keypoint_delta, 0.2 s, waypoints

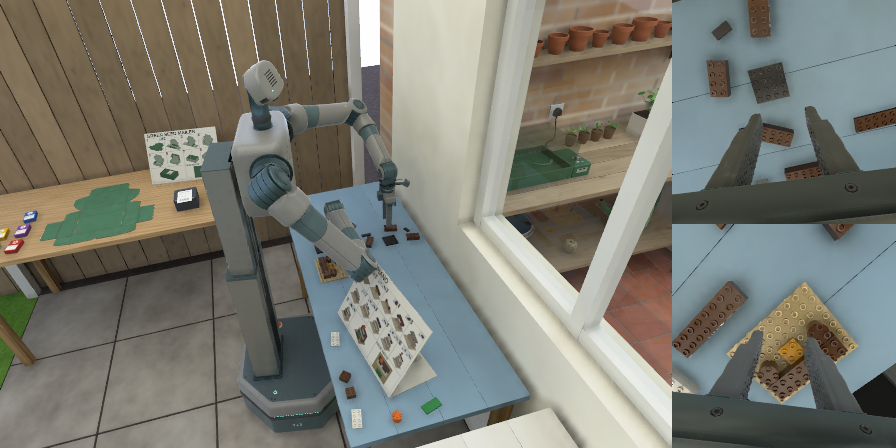R -76 1283 1449, 0 100 0, -60 0 -80, 50. L 157 1210 1605, 0 100 0, 15 0 -99, 50. Base. Camera 1358, -4 60 80, 100 7 0

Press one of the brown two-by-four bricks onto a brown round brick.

R519498478518501479480500523 L500501501501499495499499504 B500500500
